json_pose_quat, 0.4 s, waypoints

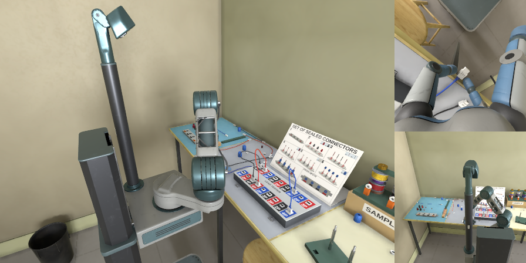R 348 192 7, 7 4 -100, 5 100 4, 25, tips 0 -22 158, 124 0 139, 0 22 158, -124 0 138. Base. Camera -129 -678 731, 39 83 -40, 89 -45 -5
{"arm": {"position": [0.348, 0.192, 0.007], "rotation": [0.032, 0.024, 0.999, 0.021], "gripper": 0.025, "thumb": [0.000, -0.022, 0.158], "index": [0.124, 0.000, 0.139], "middle": [0.000, 0.022, 0.158], "ring": [-0.124, 0.000, 0.138]}, "base": [0.000, 0.000, 0.000]}

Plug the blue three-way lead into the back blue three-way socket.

{"arm": {"position": [0.347, 0.192, 0.007], "gripper": 0.000, "thumb": [0.000, -0.014, 0.157], "index": [0.123, 0.000, 0.139], "middle": [0.000, 0.014, 0.158], "ring": [-0.123, 0.000, 0.139]}}
